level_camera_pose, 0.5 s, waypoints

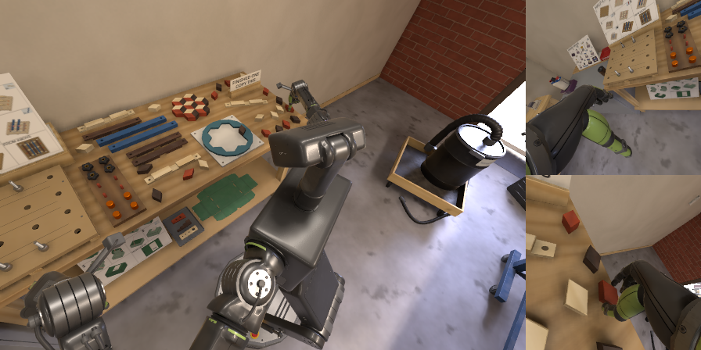R 283 860 1202, 0 100 0, 20 0 98, 23, tips 15 20 124, 15 73 125, 6 43 74, -10 40 66, -21 39 60. L -311 604 104, -1 100 0, 96 1 -28, 96, tips 15 12 123, 21 -106 124, 4 -106 125, -13 -107 122, -28 -104 102. Base. Camera 889, 11 79 61, 99 -14 0
R571715551500600500520500598023t500500500i500500500m500500500r500500500l500500500 L422651276499600500596501472096t500500500i500500500m500500500r500500500l500500500 B500500500

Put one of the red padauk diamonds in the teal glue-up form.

R571714550500600500520500598002t501516497i502485497m500500497r500500497l500500497
